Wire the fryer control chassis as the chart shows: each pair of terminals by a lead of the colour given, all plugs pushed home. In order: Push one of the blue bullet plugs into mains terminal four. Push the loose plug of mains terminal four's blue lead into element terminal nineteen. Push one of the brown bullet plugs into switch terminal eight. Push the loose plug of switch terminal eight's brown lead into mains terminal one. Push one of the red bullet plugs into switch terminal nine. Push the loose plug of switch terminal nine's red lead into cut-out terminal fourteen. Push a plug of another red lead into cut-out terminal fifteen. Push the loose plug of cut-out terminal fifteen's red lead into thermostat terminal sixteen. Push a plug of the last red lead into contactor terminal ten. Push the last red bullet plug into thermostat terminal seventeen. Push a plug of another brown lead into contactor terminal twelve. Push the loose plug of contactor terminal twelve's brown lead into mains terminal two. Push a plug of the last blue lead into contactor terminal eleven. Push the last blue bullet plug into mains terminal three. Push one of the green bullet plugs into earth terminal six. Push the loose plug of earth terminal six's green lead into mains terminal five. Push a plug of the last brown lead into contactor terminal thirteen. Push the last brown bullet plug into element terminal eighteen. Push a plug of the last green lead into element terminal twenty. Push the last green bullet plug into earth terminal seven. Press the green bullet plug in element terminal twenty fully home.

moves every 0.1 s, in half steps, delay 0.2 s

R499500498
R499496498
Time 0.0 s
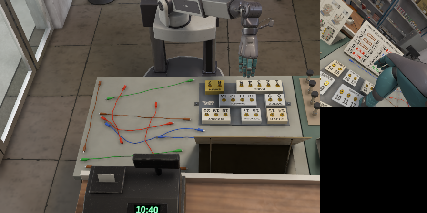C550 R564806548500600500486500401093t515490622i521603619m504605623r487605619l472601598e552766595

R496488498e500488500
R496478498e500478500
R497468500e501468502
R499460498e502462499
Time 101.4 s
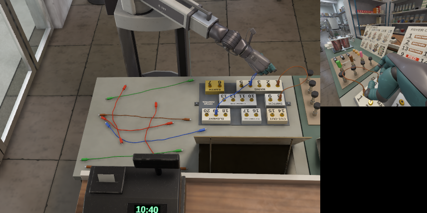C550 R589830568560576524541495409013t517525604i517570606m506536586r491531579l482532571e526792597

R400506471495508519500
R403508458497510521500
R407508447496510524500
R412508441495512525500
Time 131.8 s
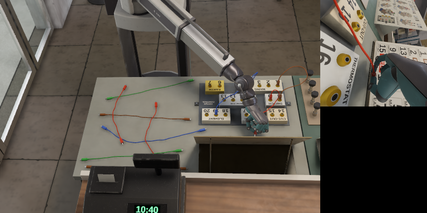C550 R566866504469585456580499440000t517538603i523558604m507532572r492528566l483530557e541817558

R512440508521510472500
R512444508521510472500
R513448510521510472500
R516452510522508474500
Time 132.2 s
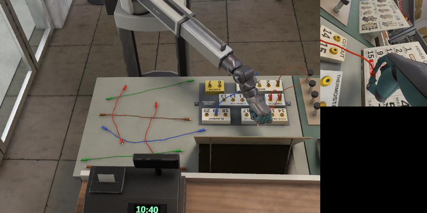C550 R569853507485595471574492433000t520537604i522558604m507533570r492528564l483531557e539803557

R520456512522506474500
R526460515522504474500
R528468518525504474500
R532474520526502475500
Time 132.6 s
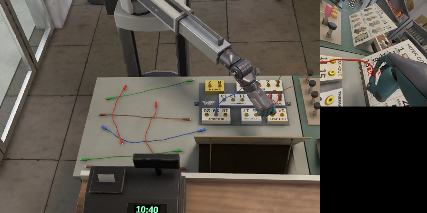C550 R575843511504599488567489427000t520537604i522558604m507533570r492528564l483531557e536793554

R536484525526500475500
R539492525526500475500
R540500526528498477500
R542508525529498479500
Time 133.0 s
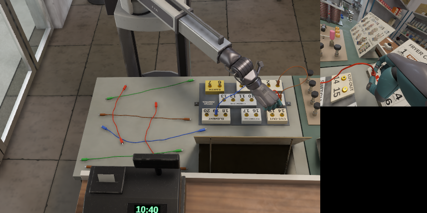C550 R584838517522597507564491424000t520537604i522558604m507533570r492528564l483531557e536790552

R540516526530498480500
R539526525530498480500
R532540520532500482500
R521552513533500483500
